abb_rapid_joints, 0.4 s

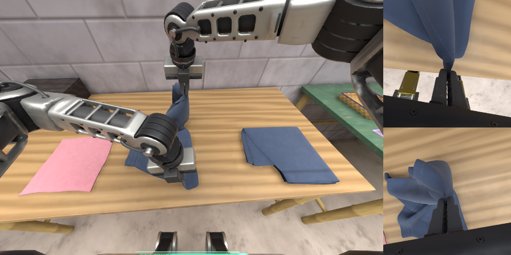R joints 109 4 -107 71 -80 75 -117, 536 26 1046, 26 1 -97, 4 -100 0, 4. L joints 81 28 -97 132 -106 80 -73, 268 33 917, 1 -14 -99, 4 -99 14, 4. Torso joints 435. Base. Head 0 48. Camera 119 0 1306, 67 0 -74, 0 -100 0
T_ROB_R: MoveAbsJ [109.2,3.7,-107.4,71.0,-79.9,74.6,-116.8], vmax, fine, tool0;
T_ROB_R: g_MoveTo 3.6;
T_ROB_L: MoveAbsJ [80.7,28.2,-96.6,131.6,-106.0,79.6,-73.4], vmax, fine, tool0;
T_ROB_L: g_MoveTo 4.1;
Set_torso [434.6];
Set_base [0.0,0.0,0.0];
Set_head [0.1,48.1];

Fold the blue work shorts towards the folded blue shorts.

T_ROB_R: MoveAbsJ [108.0,-1.7,-106.1,65.4,-79.5,75.4,-119.8], vmax, fine, tool0;
T_ROB_R: g_MoveTo 1.0;
T_ROB_L: MoveAbsJ [80.4,32.0,-96.8,134.5,-107.0,79.8,-70.7], vmax, fine, tool0;
T_ROB_L: g_MoveTo 0.0;
Set_base [0.0,0.0,-3.0];
